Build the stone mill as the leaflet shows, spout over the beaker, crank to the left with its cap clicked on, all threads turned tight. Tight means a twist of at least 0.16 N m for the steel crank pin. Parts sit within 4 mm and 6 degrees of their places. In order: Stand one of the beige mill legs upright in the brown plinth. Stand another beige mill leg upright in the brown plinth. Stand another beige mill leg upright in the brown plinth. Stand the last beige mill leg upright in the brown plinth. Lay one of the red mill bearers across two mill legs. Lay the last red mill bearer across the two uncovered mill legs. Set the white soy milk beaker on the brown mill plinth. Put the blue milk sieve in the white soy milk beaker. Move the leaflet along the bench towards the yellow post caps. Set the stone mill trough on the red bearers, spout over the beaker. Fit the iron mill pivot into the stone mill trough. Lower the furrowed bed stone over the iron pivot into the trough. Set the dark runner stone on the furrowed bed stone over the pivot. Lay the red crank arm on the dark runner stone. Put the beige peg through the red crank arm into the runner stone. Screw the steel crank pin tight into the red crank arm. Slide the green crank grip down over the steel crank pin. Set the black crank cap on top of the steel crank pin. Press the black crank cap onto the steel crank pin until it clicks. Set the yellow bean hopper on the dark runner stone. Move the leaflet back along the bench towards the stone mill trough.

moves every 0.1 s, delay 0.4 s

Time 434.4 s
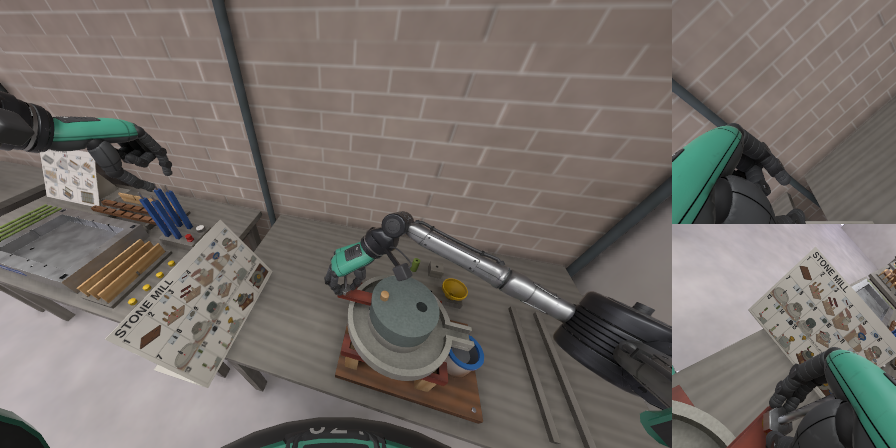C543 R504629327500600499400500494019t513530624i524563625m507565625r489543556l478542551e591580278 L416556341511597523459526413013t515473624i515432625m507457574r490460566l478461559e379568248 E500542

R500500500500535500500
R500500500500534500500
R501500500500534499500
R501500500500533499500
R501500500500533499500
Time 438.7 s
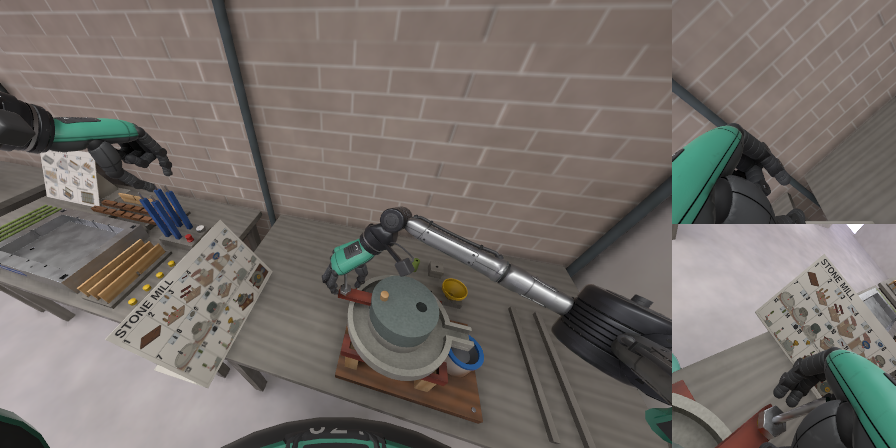C543 R505627328502600500402502481042t515518625i524576626m506575625r490541565l478539559e588578282 L416556341511597523459526413013t515473624i515432625m507457574r490460566l478461559e379568248 E500542

hold
R501500500500497499500
hold
hold
R500504500501502499500t500505500i500495500m500496500
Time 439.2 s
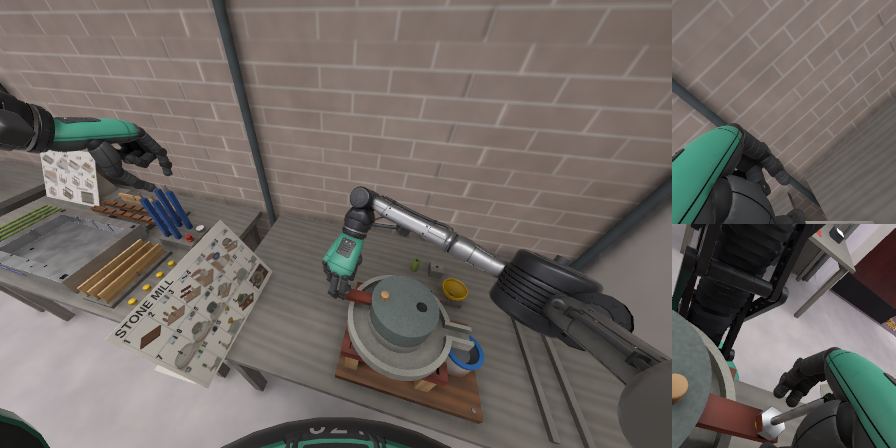C543 R505626328500600499453499412042t515518625i524576626m506575625r490541566l478539560e570573293 L416556341511597523459526413013t515473624i515432625m507457574r490460566l478461559e379568248 E500542

R499509500501504499500t500506500i500494500m500495500
R500509500i500494500m500495500
R500505500t500505500i500494500m500495500
Rt500505500i500494500m500495500
Rt500505500i500494500m500495500
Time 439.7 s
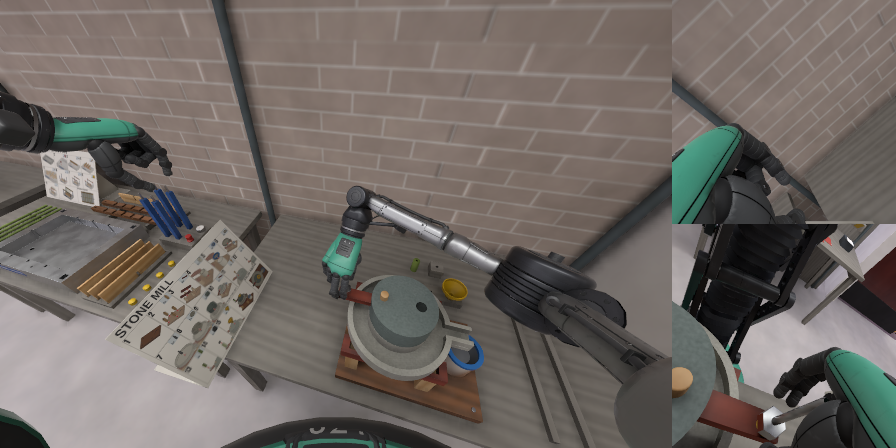C543 R505627329501600499455500411041t515519625i524575626m506575625r490541566l478539560e569573294 L416556341511597523459526413013t515473624i515432625m507457574r490460566l478461559e379568248 E500542

Rt500505500i500499500m500495500
R500500500500502500500t500502500i500500499m500501500
R501500500500513500500t500507498i499494498m500497498r500500499
R501500500500525500500t501514496i499489497m500494497r500500497l501500497
R501499500500533500500t502519494i498488497m500490496
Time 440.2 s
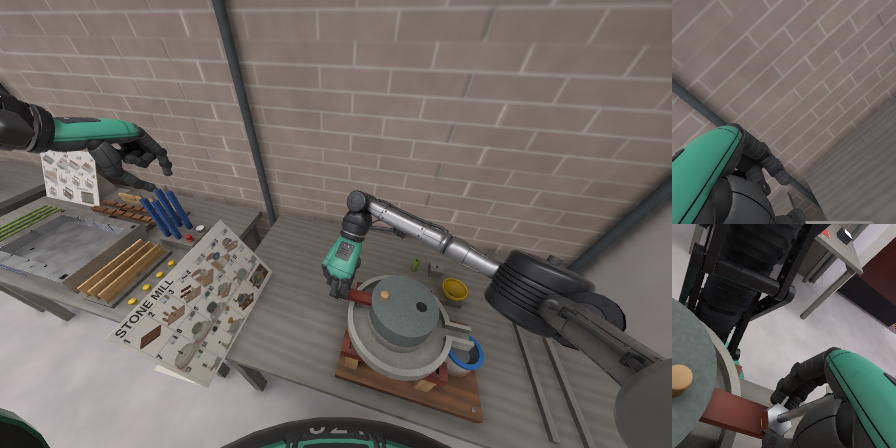C543 R505629328502600500452500412025t515527625i524567626m506567626r490541566l478539560e569574293 L416556341511597523459526413013t515473624i515432625m507457574r490460566l478461559e379568249 E500542

R501499500500536501500r500500497e531507483
R501499499501538501500i498489497r500500497l501501497
R501499499501540500500
R501499499500543500500t505517494r500500497
R501499499500546501500r500501497l500500498
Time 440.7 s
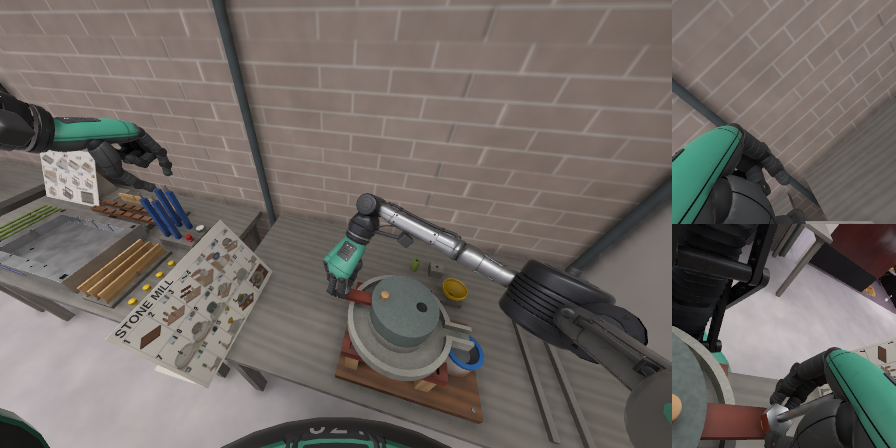C543 R505630328502600499434501425021t514530624i524565625m506566625r490541564l479539558e576576289 L416556341511597523459526413013t515473624i515432625m507457574r490460566l478461559e379568248 E500542

R501499499501548501500
R500499499501549500500r500501497l500500498
R500499499500549500500
R500499499500549500500
R500500499501548500500i498488497m500492498r500501499l500501499
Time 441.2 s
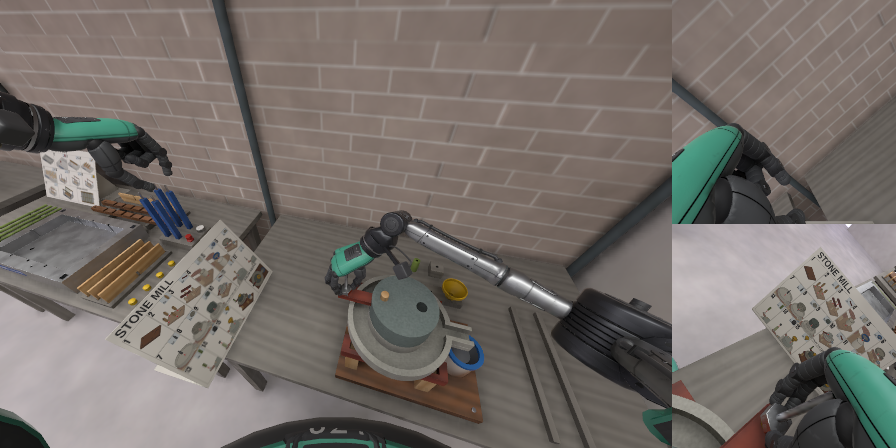C543 R505629328501600499400501493020t514530624i525565626m506565625r490541560l479540554e591579278 L416556341511597523459526413013t515473624i515432625m507457574r490460566l478461559e379568248 E500542

R500500499501547500500
R500499500501545499500
R500499500500544499500
R500499500500541499500
R500500499500538499500
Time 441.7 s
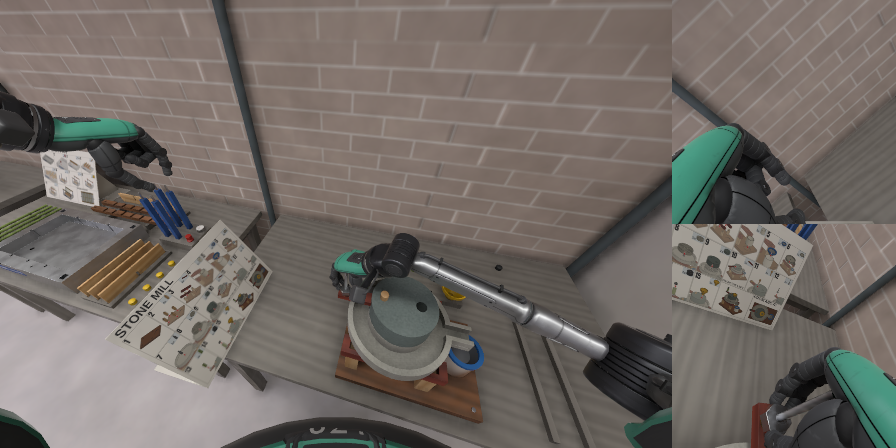C543 R505629328500600499429501570020t515530624i525565626m506564625r490542557l479540552e596584269 L416556341511597523459526413013t515473624i515432625m507457574r490460566l478461559e379568248 E500542

R499500499500536499500t505518494r499501499l500501499
R499500499500533499500
R499500500500521499500
R500500500500509499500
Rt504515496i497489497m500495498
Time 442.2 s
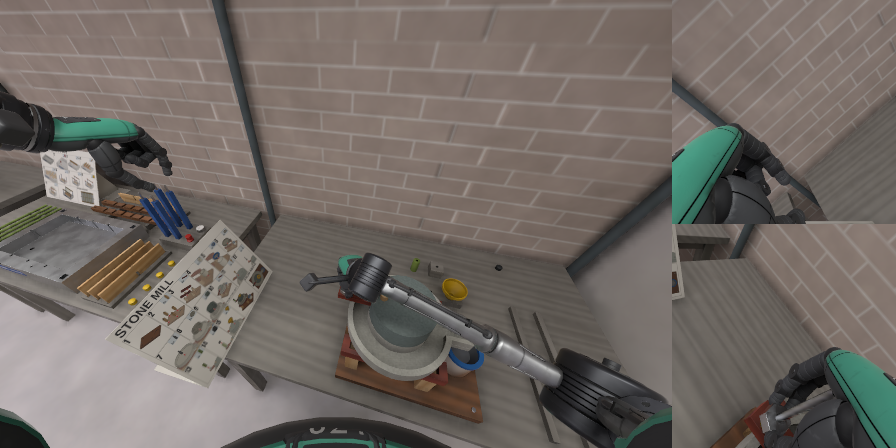C543 R505629328499600500494500600019t515530624i525564626m506564625r490542557l478541551e583595266 L416556341511597523459526413013t515473624i515432625m507457574r490460566l478461559e379568248 E500542

Rt504512497i497491497m500496498
hold
R500499499
Rt502510497i499493498m500498499
Rt501504500i500498500m500499500
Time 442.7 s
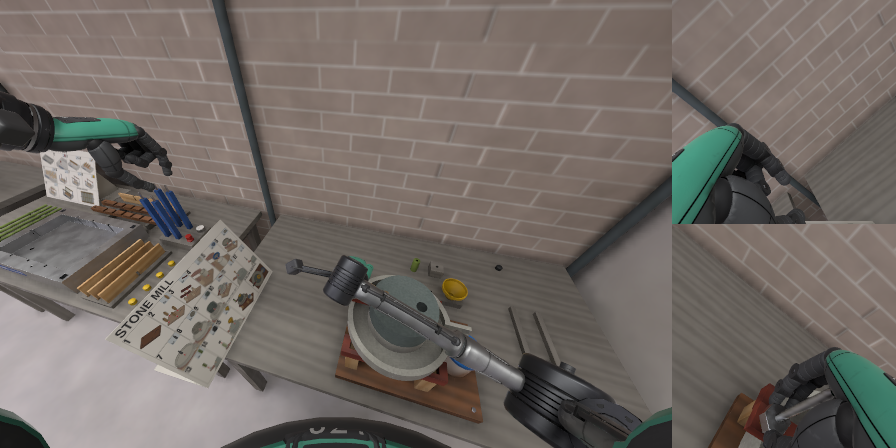C543 R505629328500600500526500597019t516530624i525565626m506564625r489543556l478542551e574599266 L416556341511597523459526413013t515473624i515432625m507457574r490460566l478461559e379568248 E500542

Rt500499500i500501500m500501500
R500499500t500499500i500501500m500501500
R500498500t500498500i500502500m500502500
R500495500t500498500i500502500m500503500
R500494500500497500500t500495500i500506500m500506500r500499501l500499501
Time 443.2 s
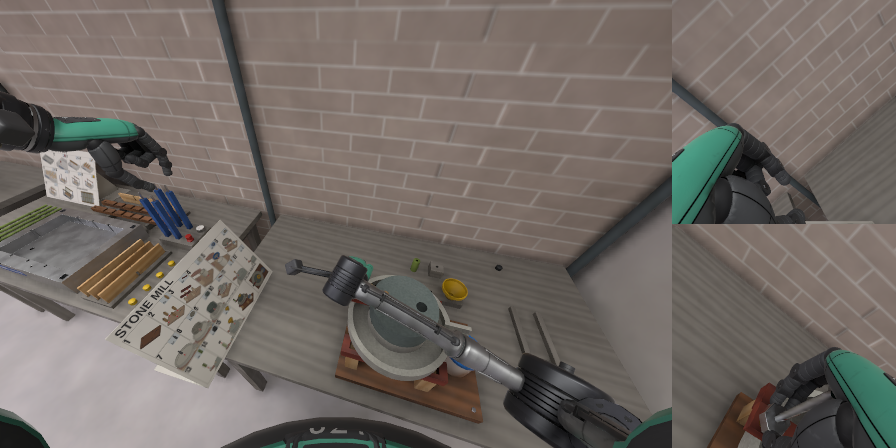C543 R505629328500600500525500597021t516529624i524565626m506564625r489543556l478542551e573599266 L416556341511597523459526413013t515473624i515432625m507457574r490460566l478461559e379568248 E500542

R500495501500484500500t499492499i500509499m500509500r500499502e517492503
R500498501500470500500i500507499r500498506l501498505e532487502
R501499501500460500500t499496500r500499504l501499503
R501500500500455500500r500499507l501499506
R500499500500452500500
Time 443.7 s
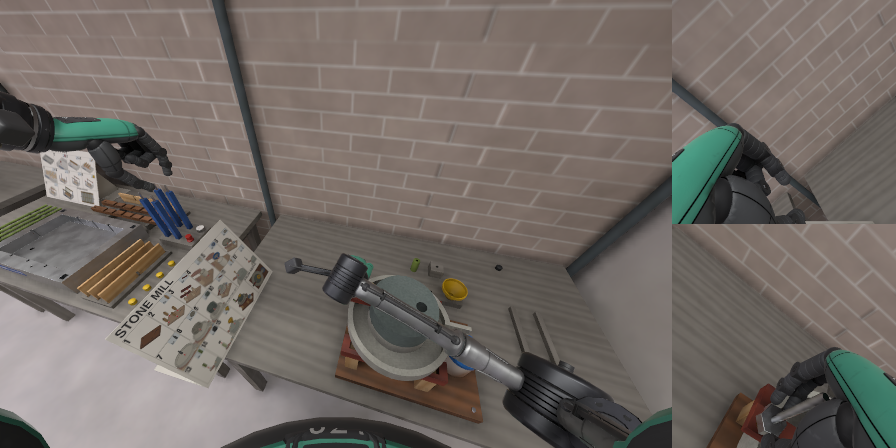C543 R505627328500600500525500597026t516526625i524568626m506567625r489543556l478542551e573599266 L416556341511597523459526413013t515473624i515432625m507457574r490460566l478461559e379568248 E500542

R500499500500449501500r500499505l501499504
R500499501499446501500r500500502l500500502
R500499502499444501500l500500501
R500499502500443501500
R500499502500443501500
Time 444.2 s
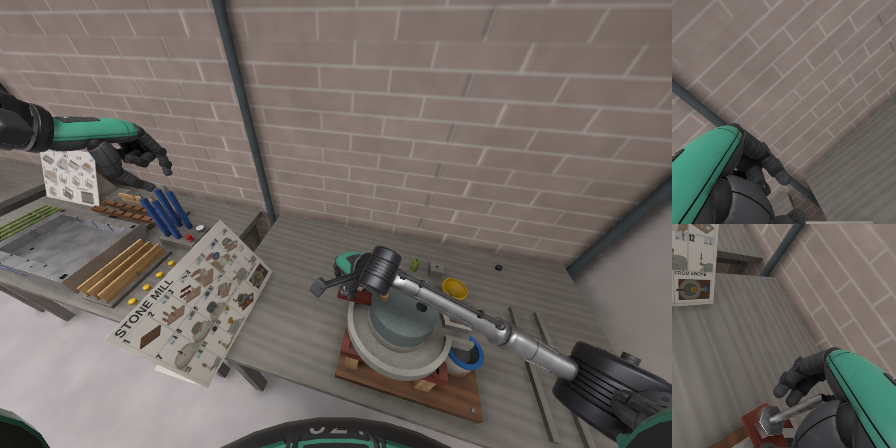C543 R504627328501600500459501591042t515518624i524576625m506575625r490541564l478540557e589590267 L416556341511597523459526413013t515473624i515432625m507457574r490460566l478461559e378568249 E500542

R500498501499442501500
R499498500499442501500
R499498500499444501500
R499499500499446500500
R499499500499450500500
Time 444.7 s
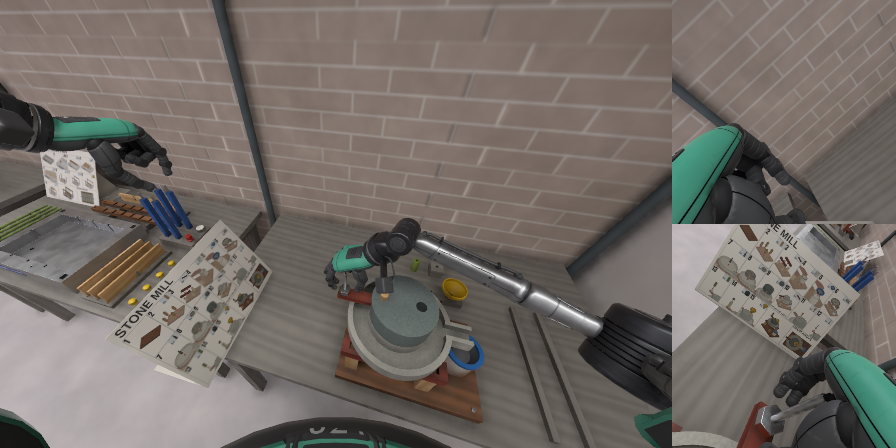C543 R505627328502600500402502519042t515518624i524576625m506575625r490540566l478539559e595579276 L416556341511597523459526413013t515473624i515432625m507457574r490460566l478461559e379568248 E500542

R499499500499453500500
R500499499500456500500
R500499500500459500500
R500499500500473499500
R500499500500488499500
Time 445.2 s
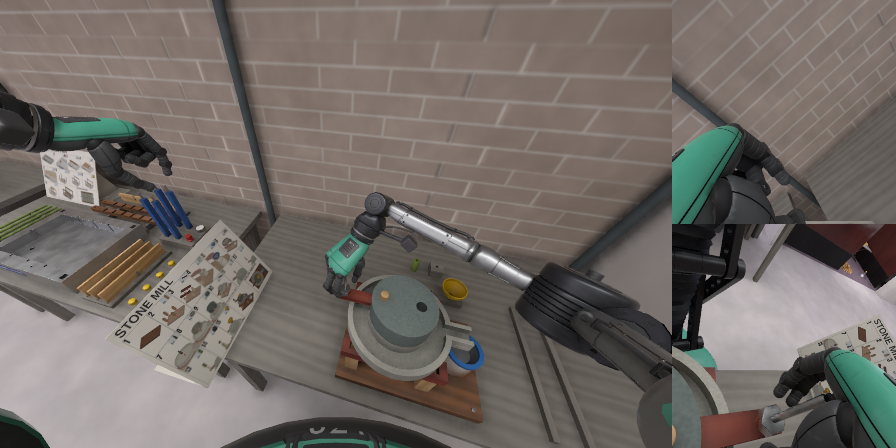C543 R505627328501600500428500431042t515519624i524576625m506575625r490540566l478539559e578575290 L416556341511597523459526413013t515473624i515432625m507457574r490460566l478461559e379568248 E500542

hold
hold
hold
R499505499500492500500t500505500i500496500m500496500e494494504
R499508499500486500500e490489507
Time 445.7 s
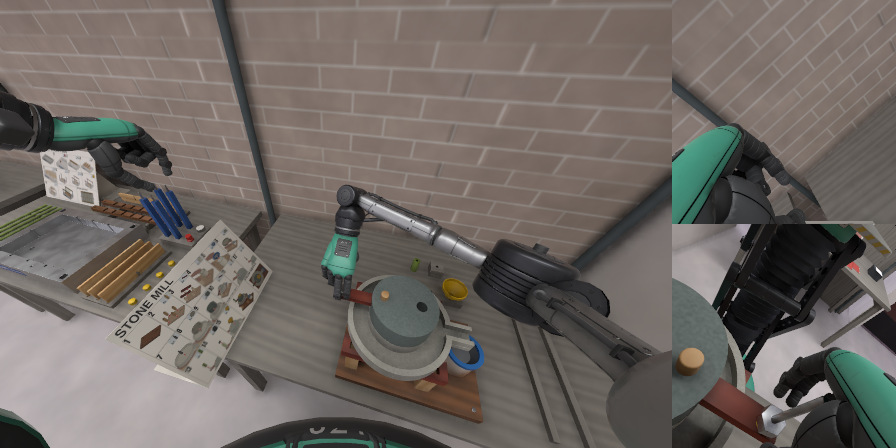C543 R505626329501600499475500403042t515519624i524576625m506575625r490540566l478539559e565571296 L416556341511597523459526413013t515473624i515432625m507457574r490460566l478461559e379568248 E500542

R499507499500488500500t500505500i500496500m500496500e492491505
R499504500t500504500i500496500m500496500
Rt500504500i500496500m500496500
R501500500500500500500t500504500i500496500m500496500
Rt500504500i500496500m500496500
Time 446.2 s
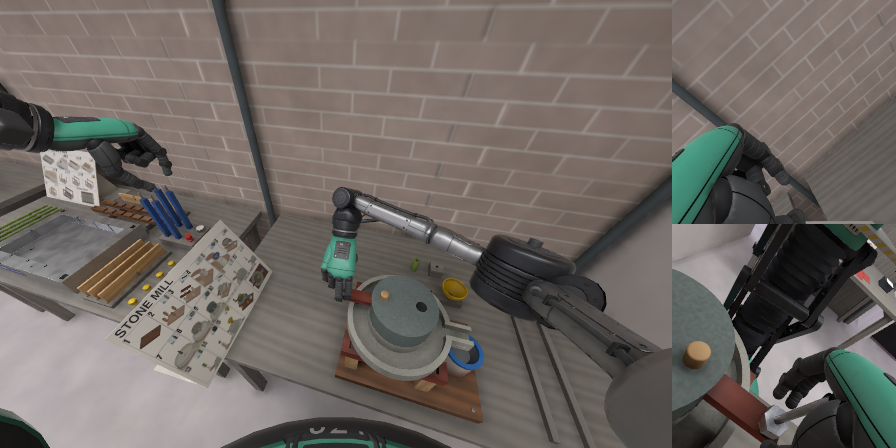C543 R505628328501600499485499401036t515522624i524573625m506572625r490540566l478539559e562568297 L416556341511597523459526413013t515473624i515432625m507457574r490460566l478461559e379568249 E500542

R500499500500502500500t500505500i500496500m500496500
R500500500500514500500t500505500i500496500m500501500
R500500500500527500500t500504499i499499500m500499500
R501500500500535500500t501511497i499496499m500495498r500500498l501500498
R501500500500537500500t503517494i498493498m500491497r500500497
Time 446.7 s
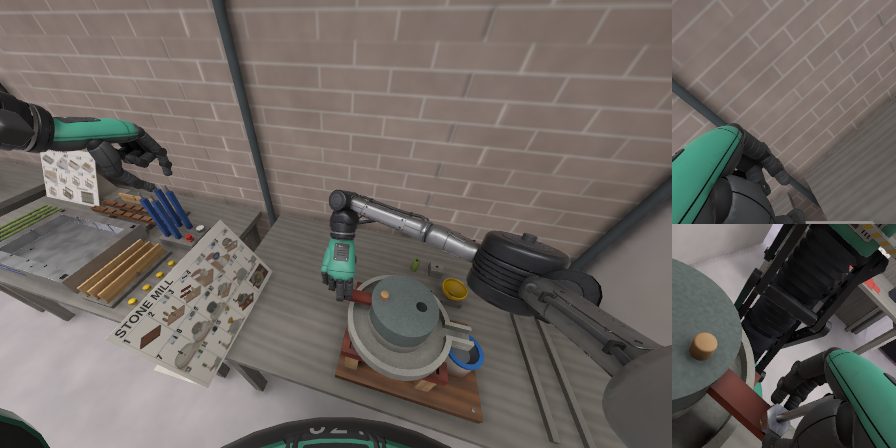C543 R504629328501600499489499401025t515527625i524567625m506567625r490540566l478539559e561568298 L416556341511597523459526413013t515473624i515432625m507457574r490460566l478461559e379568249 E500542

R502500499500540500500t504517494i499491497l501501497
R501500499500542500500t504517494i498489497m500492497r500500497
R501499499500544500500r500500497l501500498
R501499500501545501500l500500498
R500499499501546501500r500500497l500500498
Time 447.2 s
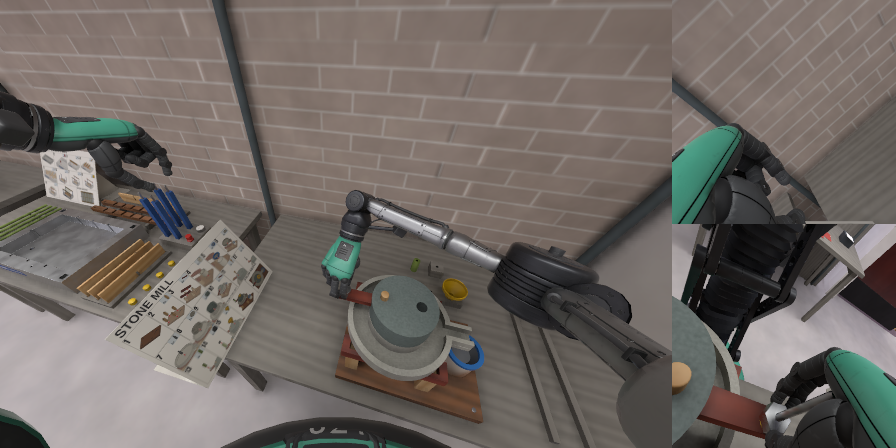C543 R504629328501600499448500414020t514531624i524566625m506565625r490540564l479539558e571571294 L416556341511597523459526413013t515473624i515432625m507457574r490460566l478461559e379568248 E500542

R500500499501548500500
R500499499500549500500t504517495r500501497l500501498
R500499499500550500500
R500499499500550501500
R499500499501549500500r500501498l500501498
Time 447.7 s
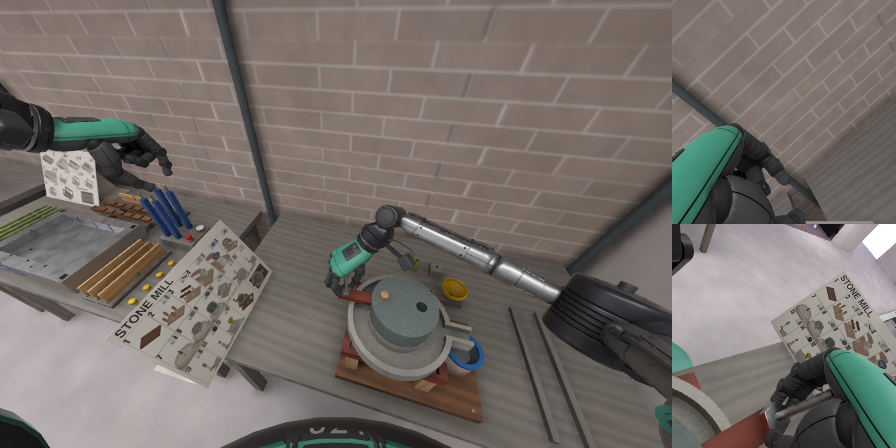C543 R505629328501600500404501474019t514531624i524566625m506564625r490540560l479540554e589576283 L416556341511597523459526413013t515473624i515432625m507457574r490460566l478461559e379568248 E500542

R499499499501548500500
R499499499501547500500
R500499500500545500500
R500500500500543500500r500501499
R500500500500541499500
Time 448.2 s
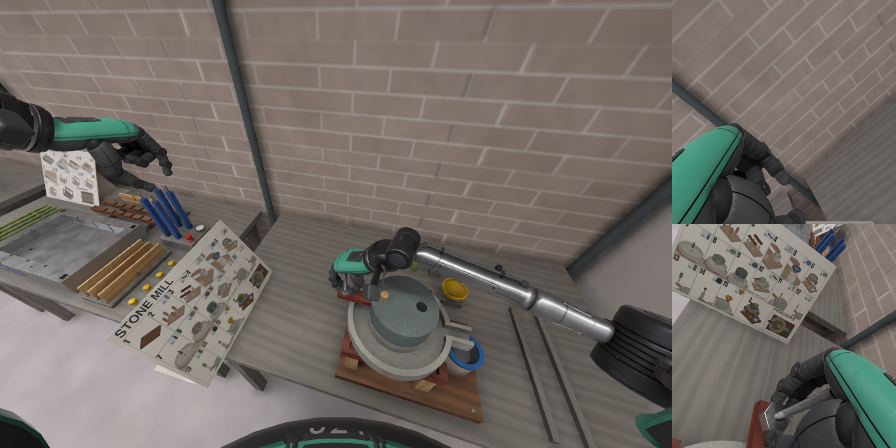C543 R505629328501600499417501556019t515531624i524566625m506564625r490541558l478541552e598579273 L416556341511597523459526413013t515473624i515432625m507457574r490460566l478461559e379568248 E500542

R500500500500539499500
R500500500500538499500
R500500499500535499500e466514504
R500499499500523499500
hold
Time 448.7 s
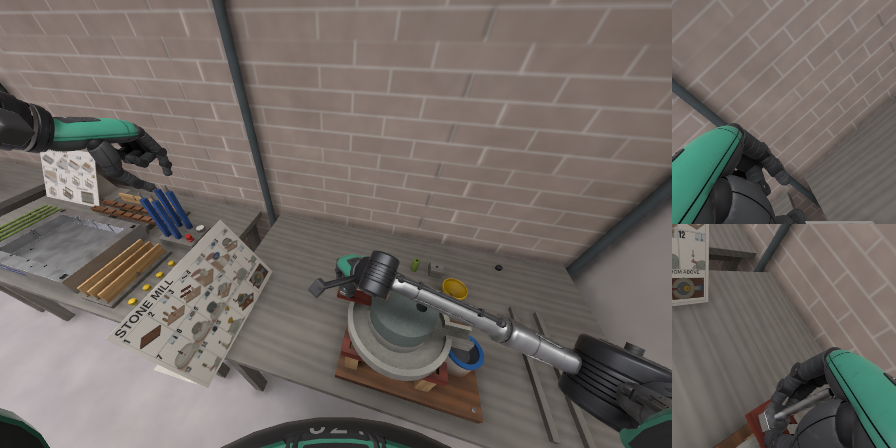C543 R505629328499600500472500596019t515531624i524566625m506564624r490542556l478542551e588590269 L416556341511597523459526413013t515473624i515432625m507457574r490460566l478461559e379568248 E500542

R500500500t503511497i499492498m500496499
hold
hold
Rt501506499i499496499m500498500
R500499500t499500500i499500500m500500499
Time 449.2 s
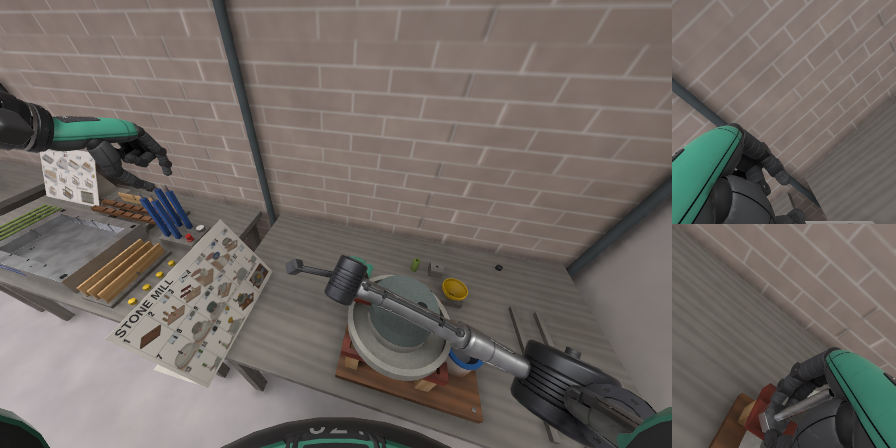C543 R505628328500600500525500597019t515531624i524566625m506564624r490543556l478542551e576596269 L416556341511597523459526413013t515473624i515432625m507457574r490460566l478461559e379568249 E500542

R500498500t500499500i500501500m500501500
R500497500t500499500i500502500m500502500
R500495500t500499500i500502500m500502500
R500494500500498500500t500498500i500503500m500503500
R500495500500484500500t500491500i500508500m500509500r500500503l500499503
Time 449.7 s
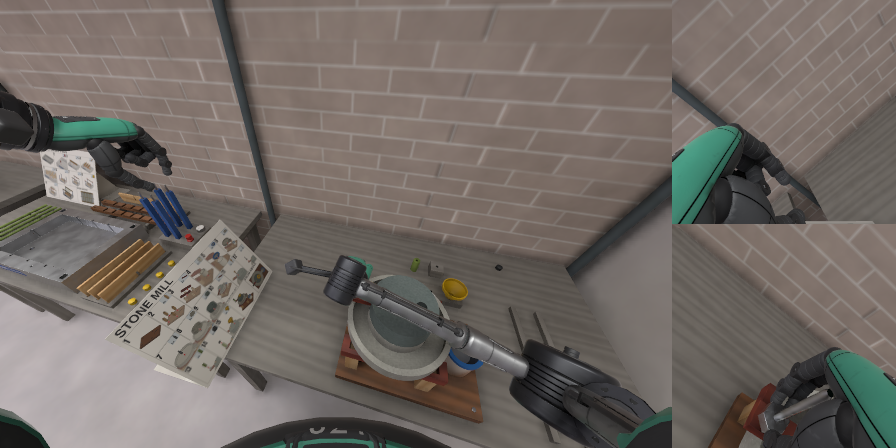C543 R504629328500600500525500597021t515529624i524566626m506564625r490543556l478542551e576596269 L416556341511597523459526413013t515473624i515432625m507457574r490460566l478461559e379568249 E500542

R501498500500469500500t500491500i500506500r500499503
R501500500500460500500m500507500r500498507l501498506
R501500500500456500500r500499504l500499504e538477500
R501499500500452500500r500500504l500500503
R500499501499449500500t500499500r500500503l500500502
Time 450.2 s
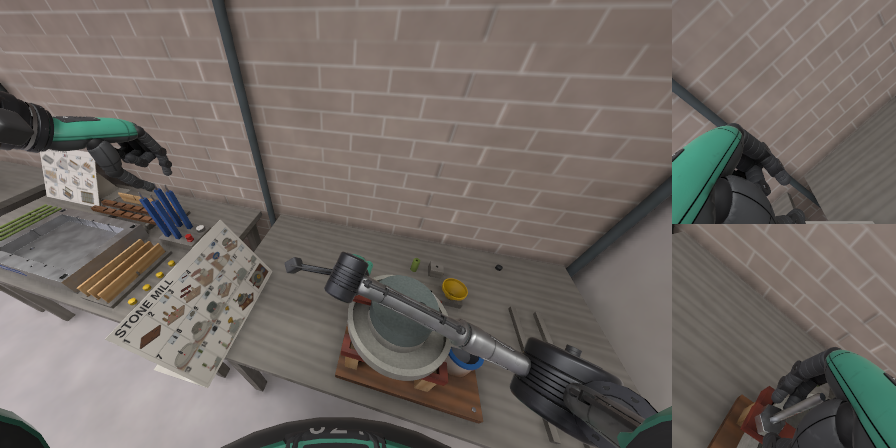C543 R504627328500600500522500597026t515527624i524570626m506567625r490543556l478542551e578595270 L416556341511597523459526413013t515473624i515432625m507457574r490460566l478461559e379568249 E500542

R500500501499447501500r500500502
R500499502499446501500r500500502
R500499501500445501500r500500502l501500501e507466524
R499498501500445501500e497467530
R501498503499445501500r500499501
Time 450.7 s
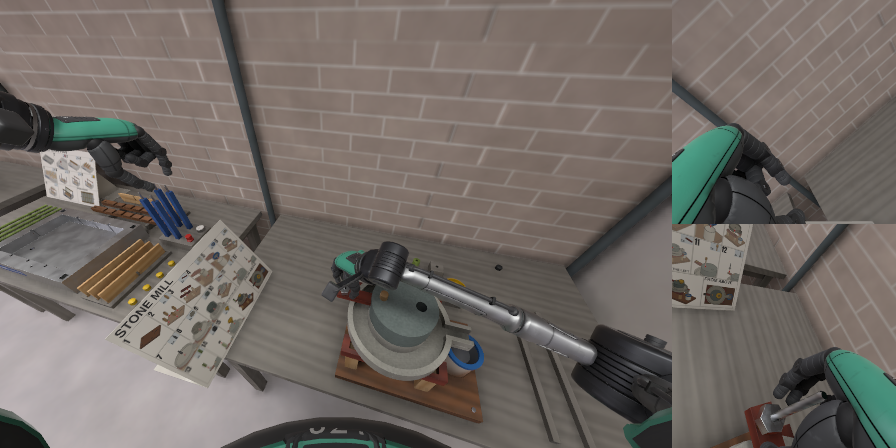C543 R504627328502600500443501582041t515519624i524575626m506575625r490541563l478540557e594584271 L416556341511597523459526413013t515473624i515432625m507457574r490460566l478461559e378568249 E500542

R500499502499444501500l500499501
R499499500499444501500
R499499500499446501500
R499499500499449500500
R499499499499452500500e458490523
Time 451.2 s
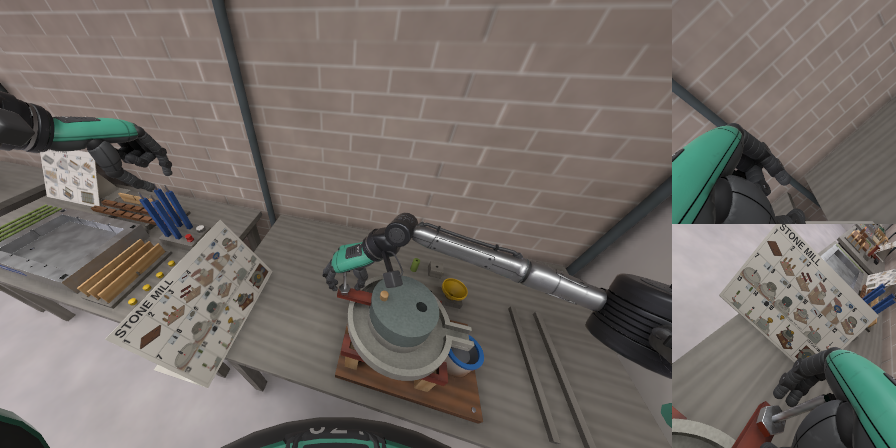C543 R505627328502600500401502512042t515519624i524575626m506575625r490541566l479540559e595571282 L416556341511597523459526413013t515473624i515432625m507457574r490460566l478461559e379568249 E500542

R499499499499455499500
R500499500500458499500
R500499500500470500500
R500499500500486500500
hold
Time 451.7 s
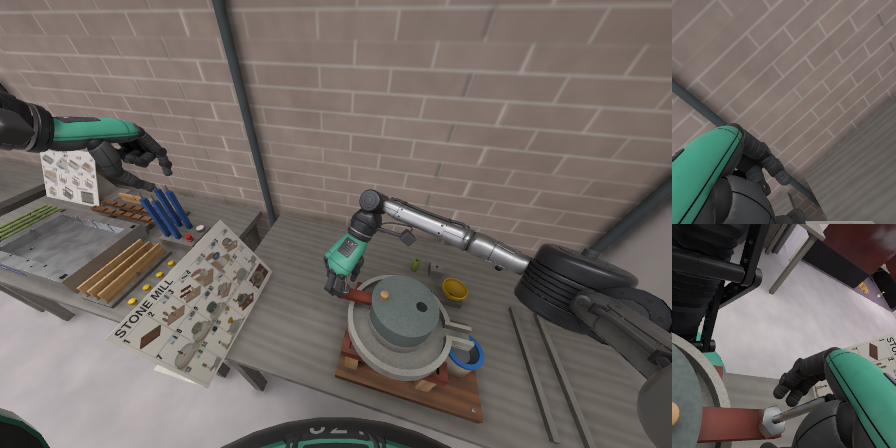C543 R505627328500600499437500422042t515519624i524575626m506575625r490540566l478539560e576569294 L416556341511597523459526413013t515473624i515432625m507457574r490460566l478461559e379568248 E500542

hold
hold
R500505500500488500500t500501500i500498500
R499509500500477500500t500505500i500494500m500496501
R498508500500480500500
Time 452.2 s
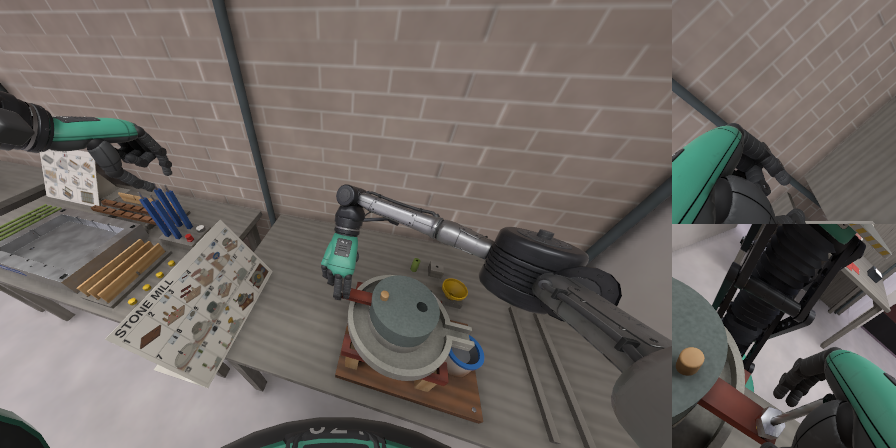C543 R505626329501600499475499403042t515519624i524575626m506575625r490540566l478539560e566566298 L416556341511597523459526413013t515473624i515432625m507457574r490460566l478461559e379568248 E500542

R499504500t500505500i500494500m500495500
Rt500504500i500494500m500494500
Rt500504500i500494500m500494500
Rt500504500i500499500m500495500
R500500500500503500500t500504500m500494500
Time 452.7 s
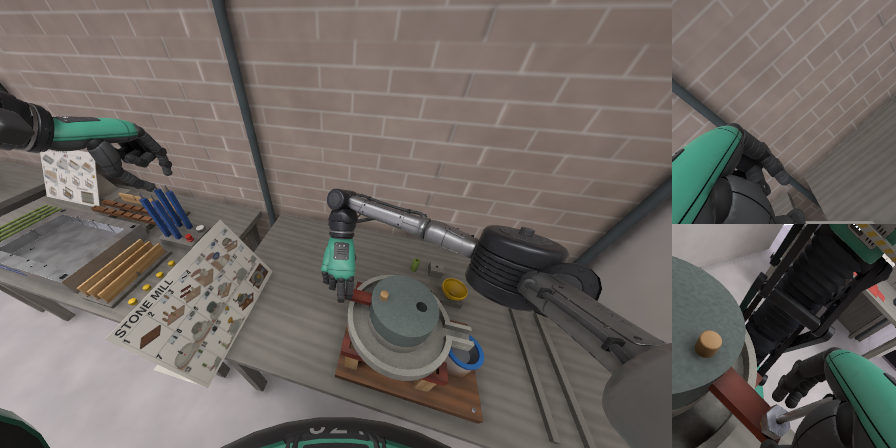C543 R505629329501600499496499400034t515522624i524570626m506573626r490540566l478539560e560566299 L416556341511597523459526413013t515473624i515432625m507457574r490460566l478461559e379568248 E500542

R500500501500515500500t500505500m500499499
R500500501500528500500t500503499i500495499m500497499e523504495
R502500500500537500500t501510497i499492498m499494497r500500498l500500498
R502500500500540500500t502516495i499489497m499489496r500500497l501500497
R502500500500541500500t503517495i498490497
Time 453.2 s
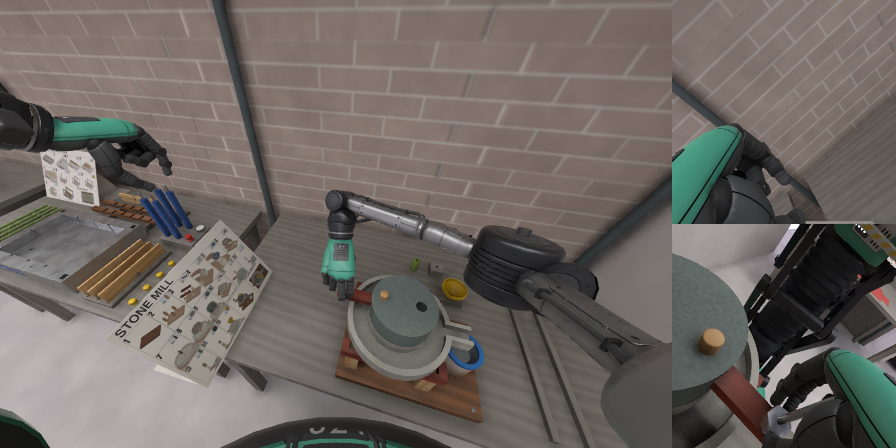C543 R504629329501600499497499400025t515527625i524566626m506566626r490540566l478539560e559566299 L416556341511597523459526413013t515473624i515432625m507457574r490460566l478461559e379568249 E500542

R501500500500542500500t504517495i498489497m500490496r500500497l501501497e539506483
R501499499500545500500r500500497
R502499499500546500500m500491497l501501498
R502500499501548500500t505517495r500500497l500500498
R501500499501549500500
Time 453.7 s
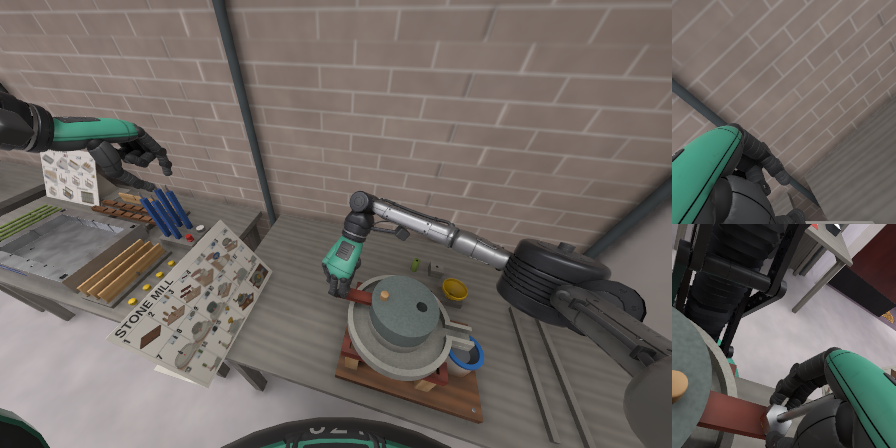C543 R504630328501600499441500419020t513530624i524564625m506564625r490540563l479539557e574570294 L416556341511597523459526413013t515473624i515432625m507457574r490460566l478461559e379568248 E500542

R501500499501550500500r500500497l500500498
R501500499500550500500
R501500498500549500500
R501500498500549501500r499501499l500501499
R500500499501548501500
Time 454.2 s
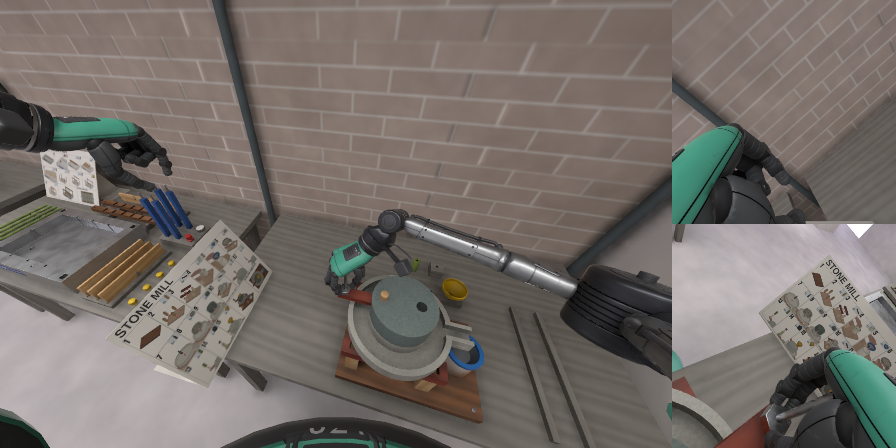C543 R505630328502600499402501478019t514530624i524564626m506564625r490540560l479540554e593571283 L416556341511597523459526413013t515473624i515432625m507457574r490460566l478461559e379568248 E500542

R500499499501548500500
R500499499501546500500m500492497r500501499l500501499
R500499499501545500500
R500499499501543500500e473522502
R500499500500541499500r500502499
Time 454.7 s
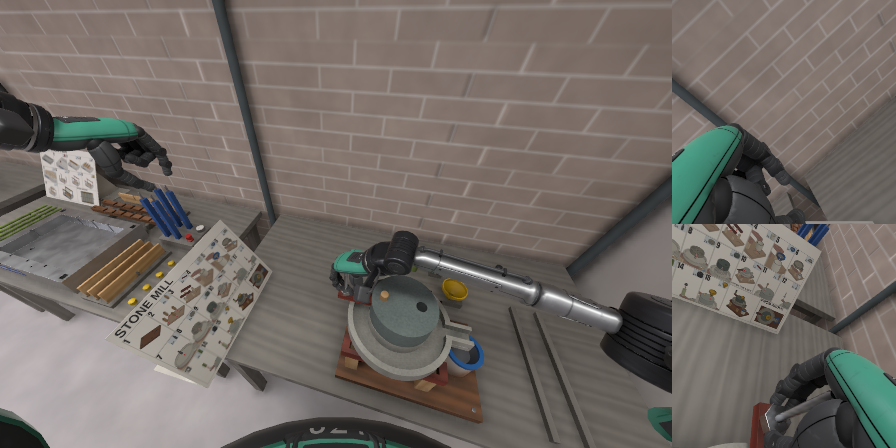C543 R505630328501600499425501566019t515530624i524564626m506564625r490541557l479541552e599575275 L416556341511597523459526413013t515473624i515432625m507457574r490460566l478461559e379568248 E500542

R500500500500540499500
R499500499500537499500
R499500499500524500500
R500499499
Rt502514496i498490497m500494498
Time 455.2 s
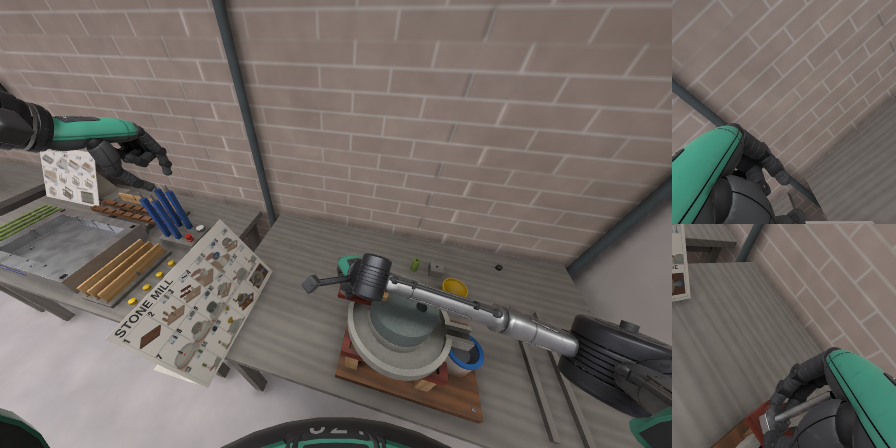C543 R505629328500600500491500600019t515529624i524564626m506563625r490542556l478542551e588586274 L416556341511597523459526413013t515473624i515432625m507457574r490460566l478461559e379568249 E500542

R501499500500500499500t502512497i499491498m500496499
hold
Rm500495498
Rt501506499i499496499m500498499
Rt500501500i499500500m500500499
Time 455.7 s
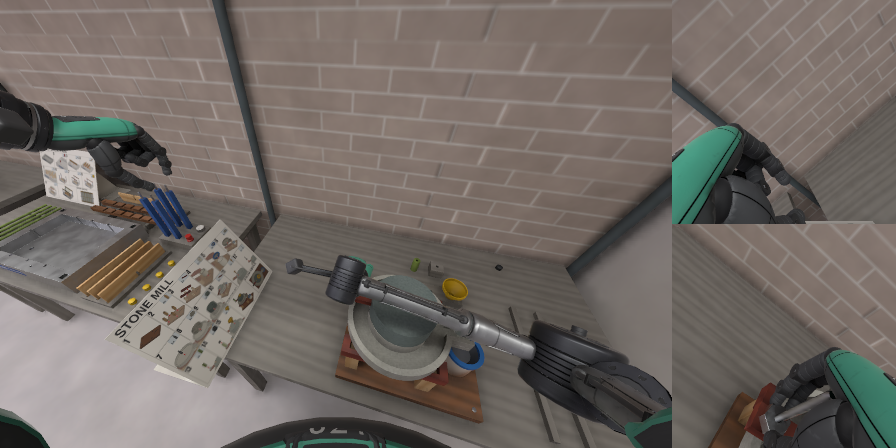C543 R505629328500600500525500597019t515529624i524564626m506563625r490543556l478542551e579591275 L416556341511597523459526413013t515473624i515432625m507457574r490460566l478461559e379568249 E500542

Rt500499500i499501500m500501500
Rt500499500i500502500m500502500
Rt500498499i500502499m500502500
Rt500498499i500503499m500503500
Rt500492500i500508500m500509500r500499504l500499503
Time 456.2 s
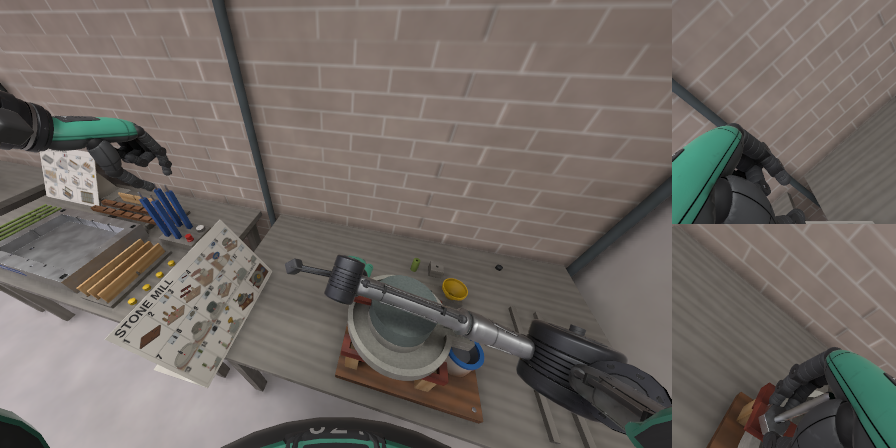C543 R505629328501600500525500597022t515528625i524565626m506564625r490543556l478542551e579591275 L416555341511597523459526413013t515473624i515432625m507457574r490460566l478461559e379568249 E500542

Ri500509500m500509500
Ri500506500r500498507l501498506
hold
Rr500500503l500500503
Rt500499500r500500502l500500502
Rr500500502l500500502
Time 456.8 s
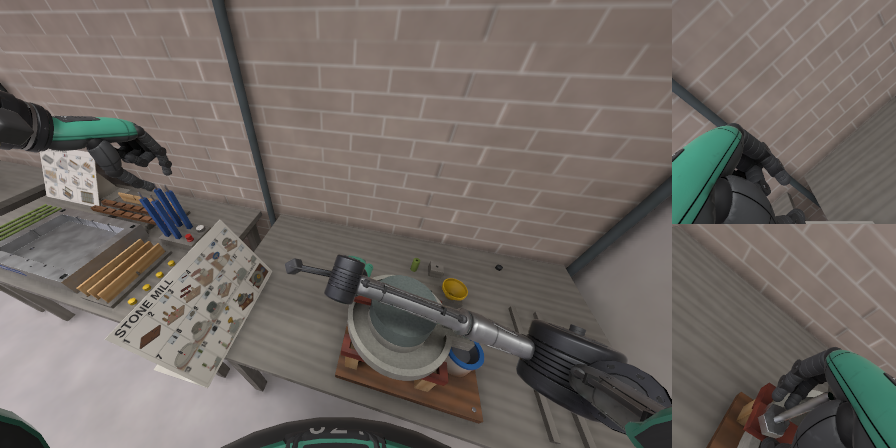C543 R505629328501600500525500597037t515521624i524573626m506572625r490542559l478541553e579591275 L416555341511597523459526413013t515473624i515432625m507457574r490460566l478461559e379568249 E500542

R500499500l501499502
R500497500
R500494500r500499501
R500494500500491501500
R500496500500476501500e524487499
R502499501500464500500e535480498
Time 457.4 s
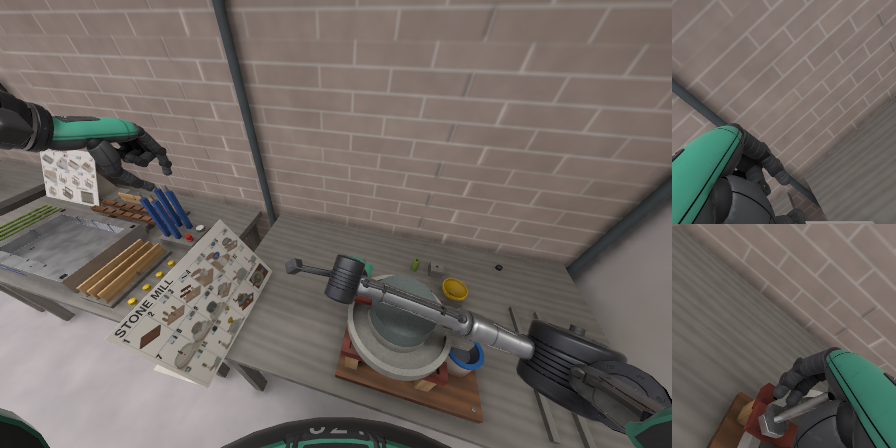C543 R505628328501600500525500597042t515518624i524575625m506575625r490541565l479539559e579591275 L416555341511597523459526413013t515473624i515432625m507457574r490460566l478461559e379568249 E500542

R502500501500457500500
R501500500500453500500
R500500500500451500500
R499499501500449500500
R499500502499449500500e516470510
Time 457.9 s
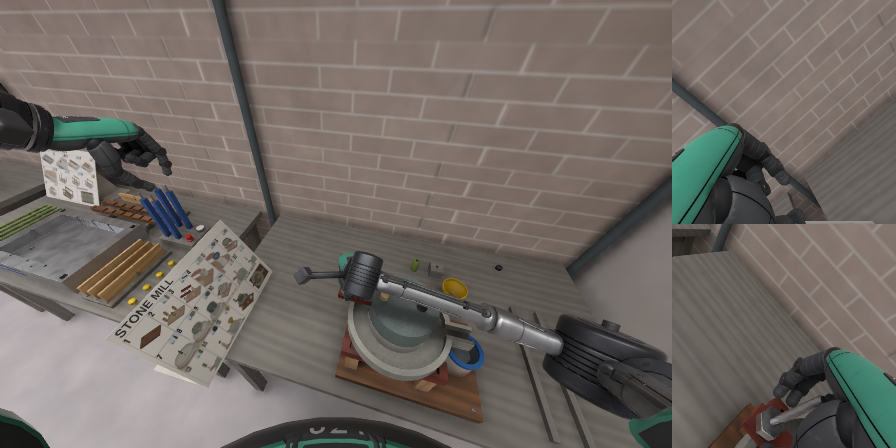C543 R505627328501600500490500600042t515518624i524575625m506575625r490540566l479539559e586587275 L416556341511597523459526413013t515473624i515432625m507457574r490460566l478461559e379568249 E500542

R500499502499449501500
R501499502499450501500
R500499502500450501500
R499499501500448501500
R498499501499445501500
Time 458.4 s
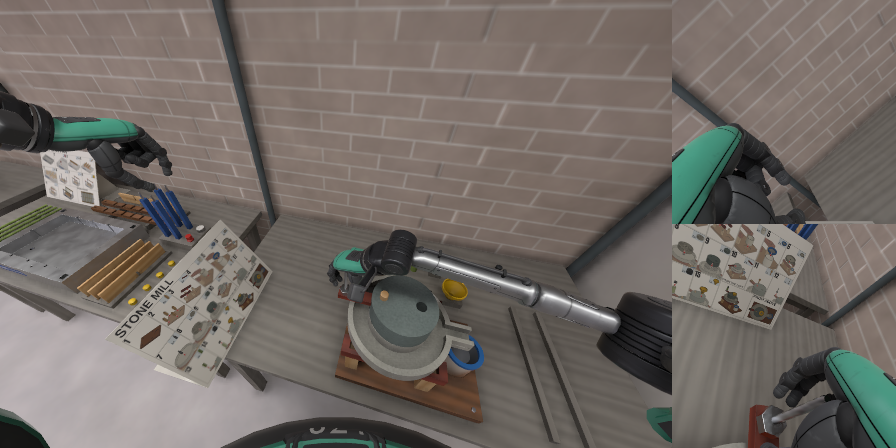C543 R505628328503600499418502557042t515518624i524575625m506575625r490540566l479539559e599574276 L416556341511597523459526413013t515473624i515432625m507457574r490460566l478461559e379568249 E500542

R498499500499444501500
R498498500499446501500
R499499500499449500500e458492525
R500499500500452500500
R500499500500455500500e460486520
